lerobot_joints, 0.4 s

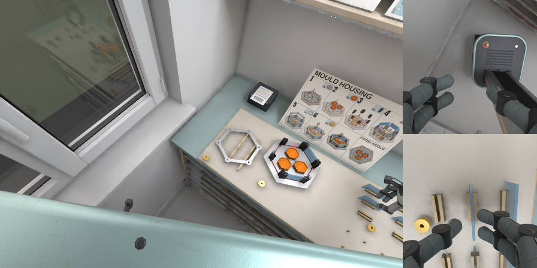R joints 5 50 56 53 -73 3, 371 -637 80, 0 0 -100, 87 -50 0, 18, tips 0 -18 145, 12 17 147, -12 17 146. L joints -55 1 136 1 -81 91, 131 239 107, 0 0 -100, 0 -100 0, 38, tips 0 28 146, 12 -27 147, -12 -27 147. Torso joints 930. Base. Camera 117 8 826, 51 8 -86, 15 -99 0
{"right_j1.pos": 4.9, "right_j2.pos": 49.7, "right_j3.pos": 55.6, "right_j4.pos": 52.8, "right_j5.pos": -73.2, "right_j6.pos": 3.1, "right_grip.pos": 14, "right_thumb_x.pos": 0.0, "right_thumb_y.pos": -18.0, "right_thumb_z.pos": 145.3, "right_index_x.pos": 11.5, "right_index_y.pos": 16.7, "right_index_z.pos": 147.0, "right_middle_x.pos": -11.5, "right_middle_y.pos": 16.7, "right_middle_z.pos": 146.4, "left_j1.pos": -55.2, "left_j2.pos": 1.2, "left_j3.pos": 135.8, "left_j4.pos": 0.6, "left_j5.pos": -80.7, "left_j6.pos": 90.9, "left_grip.pos": 30, "left_thumb_x.pos": 0.0, "left_thumb_y.pos": 28.4, "left_thumb_z.pos": 145.7, "left_index_x.pos": 11.5, "left_index_y.pos": -27.0, "left_index_z.pos": 146.6, "left_middle_x.pos": -11.5, "left_middle_y.pos": -27.0, "left_middle_z.pos": 146.6, "t1.pos": 929.9, "forward.pos": 0.0, "left.pos": 0.0, "turn_left.pos": 0.0}

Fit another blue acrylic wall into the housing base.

{"right_j1.pos": 9.7, "right_j2.pos": 45.8, "right_j3.pos": 48.0, "right_j4.pos": 48.5, "right_j5.pos": -70.4, "right_j6.pos": -1.5, "right_grip.pos": 14, "right_thumb_x.pos": 0.0, "right_thumb_y.pos": -18.3, "right_thumb_z.pos": 145.3, "right_index_x.pos": 11.5, "right_index_y.pos": 16.7, "right_index_z.pos": 147.0, "right_middle_x.pos": -11.5, "right_middle_y.pos": 17.0, "right_middle_z.pos": 146.4, "left_j1.pos": -55.2, "left_j2.pos": 1.2, "left_j3.pos": 135.9, "left_j4.pos": 0.6, "left_j5.pos": -80.6, "left_j6.pos": 90.9, "left_grip.pos": 30, "left_thumb_x.pos": 0.0, "left_thumb_y.pos": 28.2, "left_thumb_z.pos": 145.6, "left_index_x.pos": 11.5, "left_index_y.pos": -26.8, "left_index_z.pos": 147.0, "left_middle_x.pos": -11.5, "left_middle_y.pos": -26.8, "left_middle_z.pos": 147.0, "t1.pos": 930.0, "forward.pos": -0.1, "left.pos": 0.1, "turn_left.pos": 0.0}
